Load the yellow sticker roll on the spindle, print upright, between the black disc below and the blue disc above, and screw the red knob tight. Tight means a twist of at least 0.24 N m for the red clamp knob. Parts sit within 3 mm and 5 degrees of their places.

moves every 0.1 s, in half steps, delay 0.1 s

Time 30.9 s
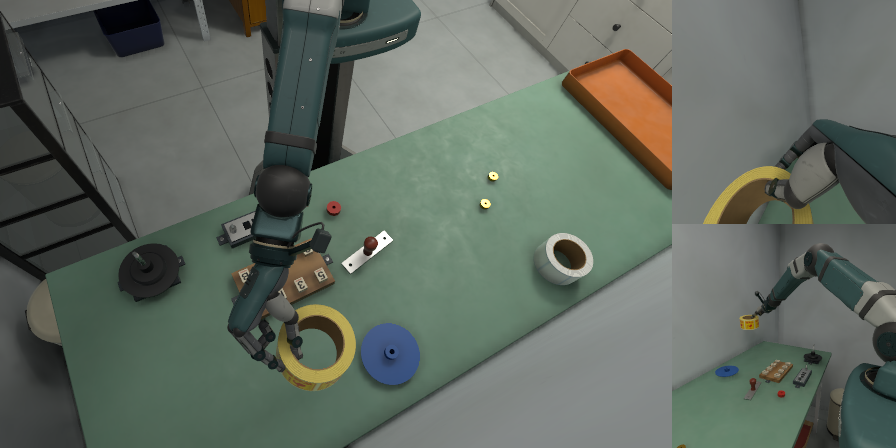C562 R489650274546562436419500442007t516526624i517552625m507546563e499585406

R502458501e500458500
R502458501e500458500
R501456502e500456500
R500454500e500456500
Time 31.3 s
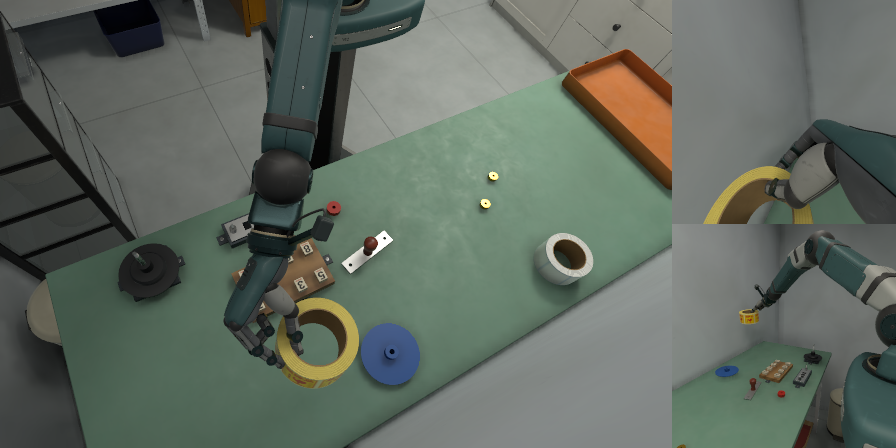C562 R489642274546562436419500442007t516526624i517552625m507546563e499577406

R500454500e500456500
R502456501e500456500
R502458501e500458500
R502458501e500460500
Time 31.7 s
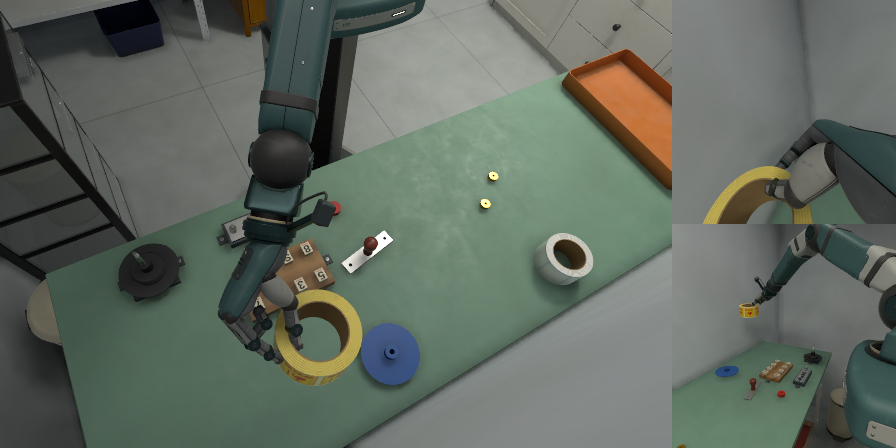C562 R489632274546562436419500442007t516526624i517552625m507546563e499567406

R502466499e499464498
R502476499e499470496
R502488501
R501496502
